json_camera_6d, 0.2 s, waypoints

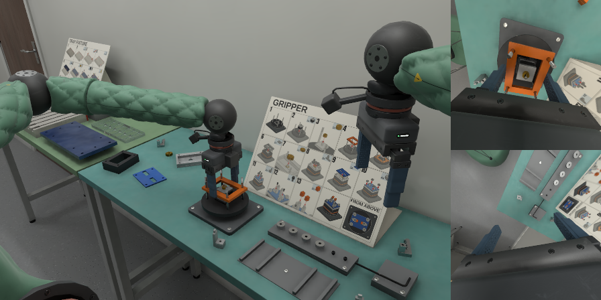R 253 48 606, 5 89 46, -3 -46 89, 110. L -3 100 1004, 6 89 46, 68 -37 63, 77. Camera 1487, -5 -89 -46
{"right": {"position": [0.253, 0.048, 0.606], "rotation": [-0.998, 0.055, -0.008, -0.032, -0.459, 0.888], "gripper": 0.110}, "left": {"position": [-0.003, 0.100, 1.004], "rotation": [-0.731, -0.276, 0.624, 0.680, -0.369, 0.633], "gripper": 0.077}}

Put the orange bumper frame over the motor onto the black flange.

{"right": {"position": [0.253, 0.048, 0.605], "rotation": [-0.998, 0.056, -0.008, -0.033, -0.459, 0.888], "gripper": 0.110}, "left": {"position": [-0.003, 0.114, 1.011], "rotation": [-0.731, -0.276, 0.624, 0.680, -0.369, 0.633], "gripper": 0.067}}
